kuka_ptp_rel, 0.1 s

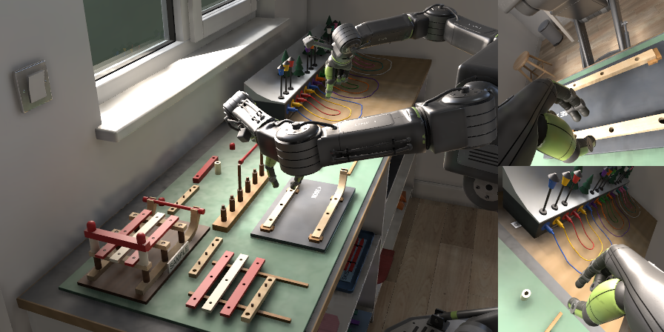R joints 97 30 -96 92 -120 100 -61, 572 -180 179, 10 7 -99, 54 -84 0, 7, tips 15 31 124, 15 62 125, 6 44 74, -10 40 66, -22 39 60. L joints 76 39 -80 71 115 -104 -112, 454 223 84, -2 -1 -100, 84 54 -2, 28, tips 15 -25 125, 23 -68 125, 6 -68 125, -10 -41 62, -21 -40 55. Torso joints 335. Base. Camera -234 1235 763, 55 -70 -46, -79 -61 -2

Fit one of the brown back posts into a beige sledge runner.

R: PTP_REL {A1 -0.10, A2 -0.34, A3 -0.04, A4 -0.75, A5 -0.25, A6 -0.11, A7 0.32}
R: GRIP(7.3)
L: PTP_REL {A1 0.18, A2 1.88, A3 1.01, A4 1.65, A5 1.04, A6 1.32, A7 3.51}
L: GRIP(28.0)
L: SET_ring({ring_x 0.0, ring_y 0.3, ring_z 1.1})
L: SET_little({little_x -0.3, little_y -0.2, little_z 1.6})
